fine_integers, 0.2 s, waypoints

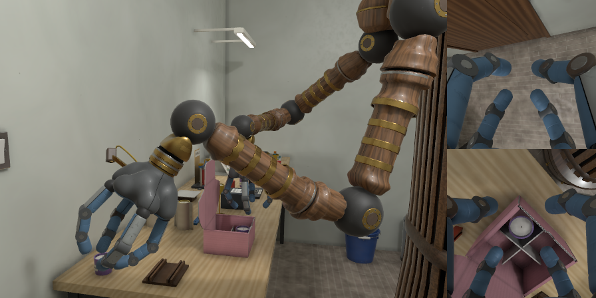R 502 -120 139, -9 -10 -99, -2 99 -10, 88, tips 0 -54 179, 54 0 179, 0 54 179, -54 0 179. L 659 562 241, 50 28 -82, 55 -84 5, 44, tips 0 32 179, 32 0 179, 0 -32 179, -32 0 179. Base. Camera 316 1092 514, 23 -96 -14, -97 -23 0
50244,-12010,13904,253,-30437,1511,8800,0,-5376,17860,5406,-35,17905,36,5384,17865,-5378,4,17859,65881,56180,24083,-27538,-8430,-8937,4426,0,3180,17902,3198,10,17907,7,-3206,17874,-3201,-10,17910,0,0,0

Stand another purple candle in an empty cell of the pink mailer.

50236,-11960,14633,206,-30431,1446,8854,0,-5400,17865,5444,-34,17913,25,5422,17873,-5382,3,17861,65885,56188,24074,-27651,-8424,-8926,4426,0,3187,17901,3153,-33,17893,1,-3159,17872,-3151,-29,17901,-23,-42,0
